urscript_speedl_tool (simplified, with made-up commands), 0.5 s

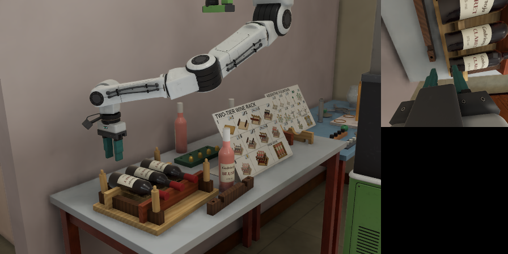R -277 458 1269, 0 100 1, 79 1 -61, 39. Base. Camera 619, -1 27 96, 100 3 0

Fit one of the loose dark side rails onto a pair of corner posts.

speedl(in_tool([0.168, -0.067, 0.106, -0.01, -0.02, 0.06]), a=5)
rq_move(146)
set_base([0.000, 0.000, 0.000])
